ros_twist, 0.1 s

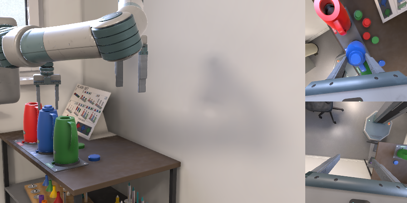R 398 -390 446, 0 0 -100, 0 100 0, 128. L 391 377 236, 0 0 -100, 96 -29 0, 73. Base. Camera -243 -1421 626, 57 80 -19, 82 -58 2

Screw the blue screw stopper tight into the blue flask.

right_twist: {linear: {x: 0.000, y: 0.000, z: 0.000}, angular: {x: 0.00, y: 0.00, z: 0.00}}
right_gripper: {position: 0.128}
left_twist: {linear: {x: 0.000, y: 0.000, z: 0.000}, angular: {x: 0.00, y: 0.00, z: 0.00}}
left_gripper: {position: 0.073}
cmd_vel: {linear: {x: 0.000, y: 0.000}, angular: {z: 0.00}}
